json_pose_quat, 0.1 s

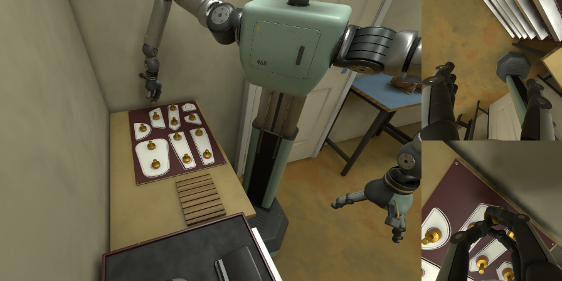R 38 -707 955, -7 -23 -97, -100 -3 9, 7, tips 0 -6 143, 23 0 144, 0 19 147, -23 -2 142. L 380 380 1116, -1 0 -100, 0 -100 0, 126, tips 0 76 145, 23 -74 147, 0 -74 147, -23 -74 147. Base. Camera 866 166 1676, -64 -37 -67, -51 86 2
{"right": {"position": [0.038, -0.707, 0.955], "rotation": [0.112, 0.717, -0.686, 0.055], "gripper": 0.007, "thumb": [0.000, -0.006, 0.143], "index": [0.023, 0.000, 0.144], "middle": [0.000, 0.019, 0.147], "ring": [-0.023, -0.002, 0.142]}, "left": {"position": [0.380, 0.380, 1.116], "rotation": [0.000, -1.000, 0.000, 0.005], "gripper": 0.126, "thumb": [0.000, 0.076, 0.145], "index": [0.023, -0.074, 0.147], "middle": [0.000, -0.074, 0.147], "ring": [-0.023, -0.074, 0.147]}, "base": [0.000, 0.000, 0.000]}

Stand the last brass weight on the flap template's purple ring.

{"right": {"position": [-0.004, -0.662, 0.955], "rotation": [0.103, 0.719, -0.686, 0.044], "gripper": 0.000, "thumb": [0.000, 0.006, 0.136], "index": [0.023, -0.001, 0.143], "middle": [0.000, 0.001, 0.140]}, "left": {"position": [0.379, 0.381, 1.116], "rotation": [-0.001, -1.000, 0.000, 0.005]}}
